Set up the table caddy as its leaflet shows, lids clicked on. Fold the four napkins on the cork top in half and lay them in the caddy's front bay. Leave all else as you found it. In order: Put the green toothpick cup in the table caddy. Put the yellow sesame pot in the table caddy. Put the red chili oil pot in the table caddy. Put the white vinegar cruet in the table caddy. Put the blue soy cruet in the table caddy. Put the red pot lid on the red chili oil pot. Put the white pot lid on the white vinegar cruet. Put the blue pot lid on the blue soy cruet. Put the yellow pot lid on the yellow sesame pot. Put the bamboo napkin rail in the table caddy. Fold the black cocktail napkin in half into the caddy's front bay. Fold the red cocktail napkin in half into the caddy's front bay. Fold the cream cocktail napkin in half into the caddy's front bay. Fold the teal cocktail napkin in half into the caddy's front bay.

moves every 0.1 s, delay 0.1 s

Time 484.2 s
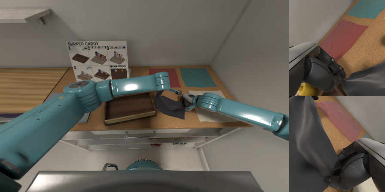C552 R563635329500600500492500600021t515527624i521563626m504563625e620569259 L524617342501600502485502401000t511460622i521455624m503455624e449566297 E500552

Rt500505500i500495500m500495500
Rt500505500i500494500m500495500
Rt500505500i500494500m500495500
Rt500505500i500494500m500495500
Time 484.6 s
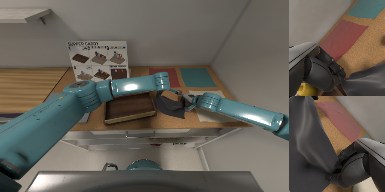C552 R563635329500600500492500600008t516533624i521556626m504556625e620569259 L524617342501600502485502401000t511460622i521455624m503455624e449566297 E500552

Rt500505500i500494500m500495500
Rt499505500i500494499m500495500
Rt499505500i500494499m500495500
Rt500506500m500495500
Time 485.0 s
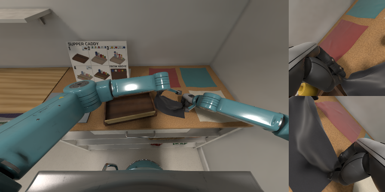C552 R563635329500600500492500600000t515537625i521551626m504551626e620569259 L524617342501600502485502401000t511460622i521455624m503455624e449566297 E500552

Rt500507499
Rt501518494i499489496m500495497
Rt503531486i497480491m501490494
Rt505541479i496474486m501487492
